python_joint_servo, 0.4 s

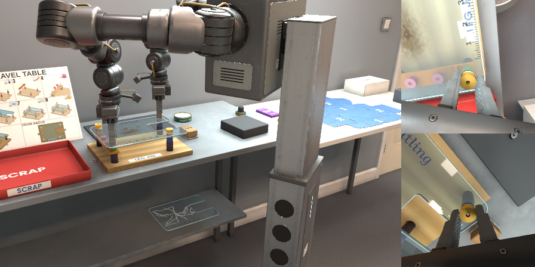R joints 94 6 -115 102 -65 -1 -28, 459 -63 957, 0 0 -100, 54 -84 0, 25. L joints 95 32 -118 117 -65 -7 28, 441 231 957, 0 0 -100, -59 81 0, 23. Torso joints 843. Base. Camera -404 1159 1453, 45 -82 -36, -87 -49 2
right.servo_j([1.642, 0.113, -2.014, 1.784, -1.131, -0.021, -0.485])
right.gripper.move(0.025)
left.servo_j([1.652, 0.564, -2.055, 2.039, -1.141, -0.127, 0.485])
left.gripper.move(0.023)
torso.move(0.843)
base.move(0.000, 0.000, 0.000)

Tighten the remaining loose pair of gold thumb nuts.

right.servo_j([1.576, 0.139, -1.908, 1.761, -1.239, -0.053, 0.462])
right.gripper.move(0.017)
left.servo_j([1.687, 0.544, -2.111, 2.037, -1.097, -0.114, -0.495])
left.gripper.move(0.017)
torso.move(0.839)
